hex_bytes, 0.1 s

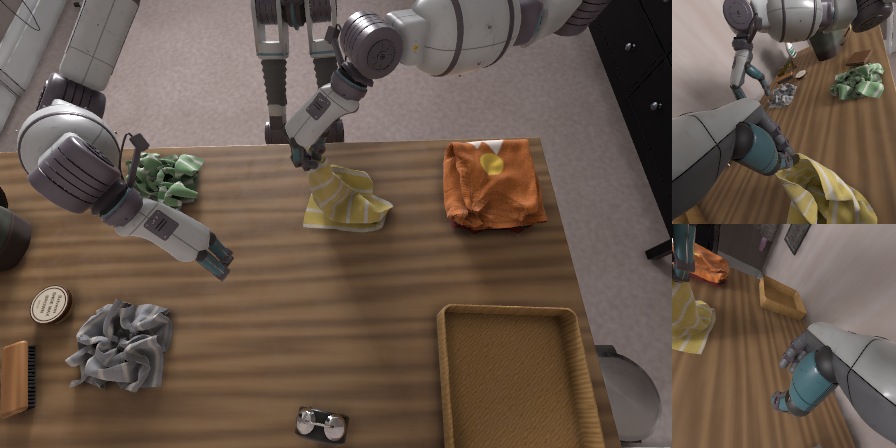R -281 649 234, -1 100 -1, 86 0 -51, 46, tips 21 25 153, 30 91 155, 6 91 154. L -87 640 439, -7 100 -5, 78 8 63, 0, tips 22 -48 154, 30 -64 155, 11 -62 156. Base. Camera 1641, -5 91 41, 100 6 0

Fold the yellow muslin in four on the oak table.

88475B81A8008008009CE8008008008008008008008008007DC7EE7FD7F681087BFFF800800800800800800800800800800800800
